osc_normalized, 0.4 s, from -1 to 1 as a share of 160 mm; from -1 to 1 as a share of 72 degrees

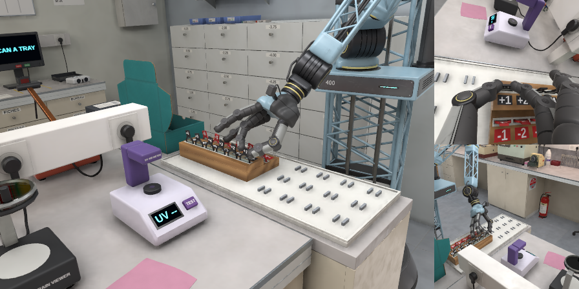R 732 -37 97, 71 -28 -65, -15 -96 26, 13, tips 0 -20 175, 30 95 176, 0 17 177, -30 94 177. Camera 1427 468 430, -70 -62 -35, -65 76 -5

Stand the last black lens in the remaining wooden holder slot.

[0.000, 0.000, 0.000, 0.000, 0.000, 0.000, 0.77, 0.000, -0.036, 0.010, 0.000, 0.000, 0.000, 0.000, 0.051, 0.014, 0.000, 0.000, 0.000]
